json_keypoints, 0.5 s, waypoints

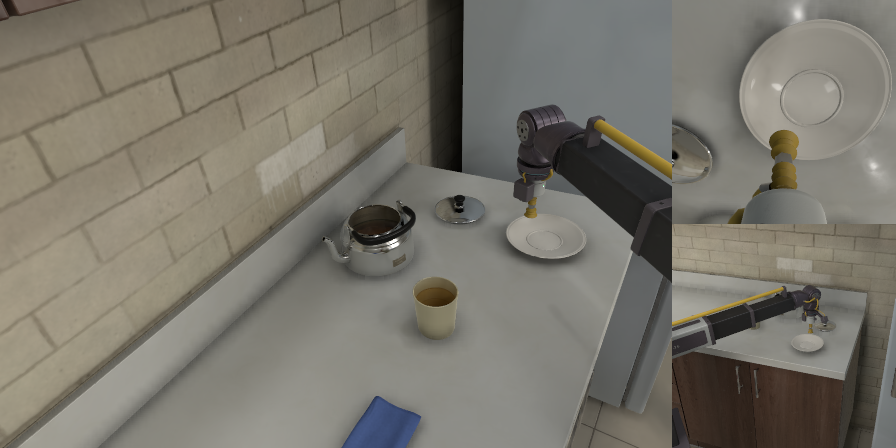R 96 -801 957, 0 0 -100, -42 91 0, 40. Camera 535 -63 1540, -5 -82 -57, -98 16 -14
{"arm": {"points": [95.4, -801.3, 1076.8, 108.0, -828.5, 956.8, 83.1, -773.9, 956.7]}}

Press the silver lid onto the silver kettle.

{"arm": {"points": [187.9, -932.5, 1095.2, 202.7, -958.7, 975.2, 173.6, -906.2, 975.2]}}
